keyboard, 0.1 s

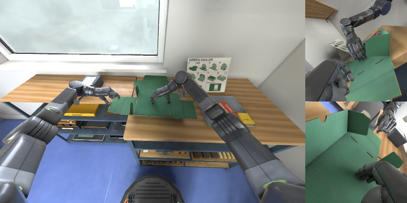R 55 506 460, -3 100 7, -100 -3 1, 93, tips 13 -8 124, 21 99 125, 3 100 124, -13 101 122, -28 100 105. L -246 493 458, 52 85 5, -85 53 -8, 37, tips 15 -11 112, 15 -82 114, 6 -43 74, -10 -40 66, -22 -39 59. Base. Head 0 42. Camera 520, 0 73 68, 100 0 0

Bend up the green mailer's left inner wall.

R> x3 L> r6 l2 x2
